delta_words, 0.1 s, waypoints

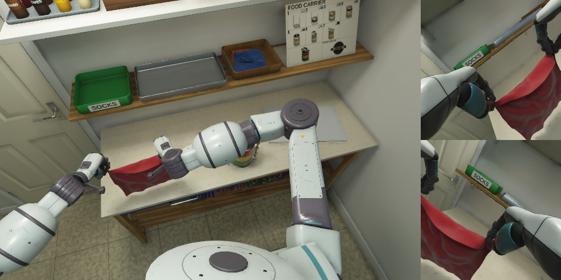R -227 918 576, -11 96 26, -39 -28 88, 0, tips 21 55 152, 31 64 154, 5 64 155. L -477 917 503, -2 96 29, 4 29 -96, 0, tips 20 -54 150, 30 -71 154, 6 -63 151. Base. Camera 2036, -2 81 58, 100 2 0

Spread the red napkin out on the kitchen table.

R left 1 down 1 near 1 tipaway 1t504523490i498485494m501491495 L left 1 near 1t504484493i499517493m500501499 B500501500
